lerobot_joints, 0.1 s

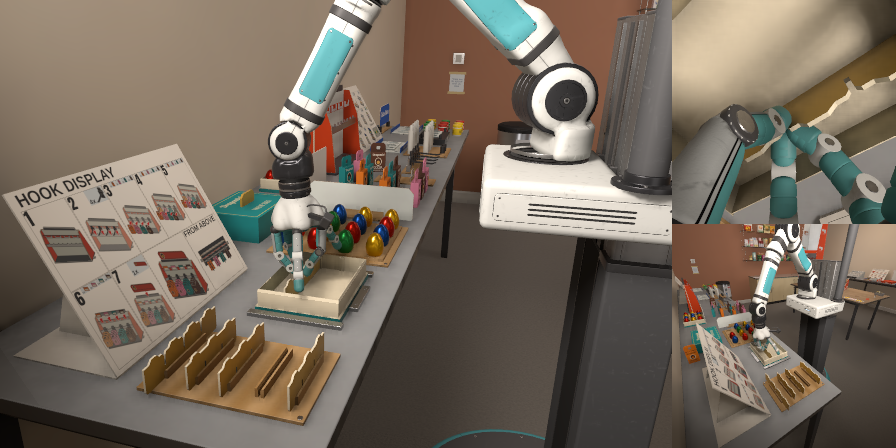R joints -14 37 116 3 33 13, 486 116 49, -10 1 -100, 99 -4 -10, 0, tips 0 -6 146, 109 -35 131, 6 7 144, -6 8 144, -109 -35 131. Torso joints 694. Base. Camera 170 1031 467, 25 -91 -32, -96 -27 1
{"j1.pos": -14.1, "j2.pos": 36.6, "j3.pos": 116.0, "j4.pos": 3.4, "j5.pos": 32.5, "j6.pos": 13.5, "grip.pos": 0, "thumb_x.pos": 0.0, "thumb_y.pos": -5.7, "thumb_z.pos": 146.4, "index_x.pos": 108.9, "index_y.pos": -35.3, "index_z.pos": 131.1, "middle_x.pos": 5.9, "middle_y.pos": 7.3, "middle_z.pos": 143.8, "ring_x.pos": -5.9, "ring_y.pos": 7.5, "ring_z.pos": 143.9, "little_x.pos": -108.9, "little_y.pos": -35.4, "little_z.pos": 131.1, "t1.pos": 694.1, "forward.pos": 0.0, "left.pos": 0.0, "turn_left.pos": 0.0}

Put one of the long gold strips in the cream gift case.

{"j1.pos": -14.1, "j2.pos": 36.7, "j3.pos": 116.0, "j4.pos": 3.4, "j5.pos": 32.5, "j6.pos": 13.4, "grip.pos": 2, "thumb_x.pos": 0.0, "thumb_y.pos": -9.3, "thumb_z.pos": 144.4, "index_x.pos": 111.3, "index_y.pos": -36.0, "index_z.pos": 128.8, "middle_x.pos": 9.4, "middle_y.pos": 12.3, "middle_z.pos": 143.3, "ring_x.pos": -8.9, "ring_y.pos": 12.1, "ring_z.pos": 143.4, "little_x.pos": -111.3, "little_y.pos": -36.1, "little_z.pos": 128.8, "t1.pos": 694.1, "forward.pos": 0.0, "left.pos": 0.0, "turn_left.pos": 0.0}
